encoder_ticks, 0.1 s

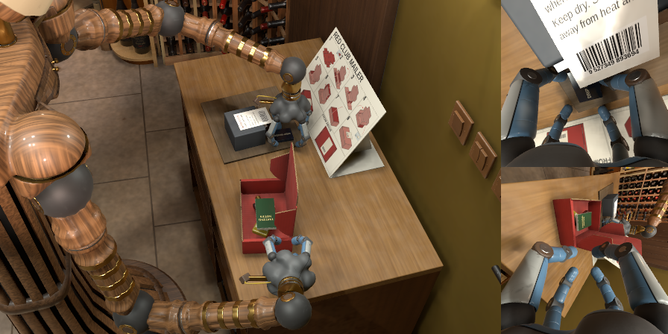R joints 57 9 -31 109 71 -111 -26, 570 -243 959, 21 84 -50, 77 17 61, 45, tips 0 -33 179, 33 0 178, 0 32 179, -33 0 179. L joints 45 66 -97 81 67 -79 -26, 735 274 829, 0 0 -100, -42 91 0, 81, tips 0 50 179, 58 0 179, 0 -50 179, -56 0 179. Torso joints 412. Base. Camera 273 -1051 2329, 15 62 -77, 97 -25 0
2702,2150,1692,3290,2859,786,1756,45,0,-33,179,33,0,178,0,32,179,-33,0,179,2563,2801,940,2967,2815,1144,1751,81,0,50,179,58,0,179,0,-50,179,-56,0,179,412,0,0,2048

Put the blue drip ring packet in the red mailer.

2702,2150,1692,3290,2859,786,1756,45,0,-32,179,32,0,179,0,32,179,-32,0,179,2563,2800,938,2968,2810,1147,1753,72,0,45,179,52,0,179,0,-45,179,-55,0,179,412,0,0,2048
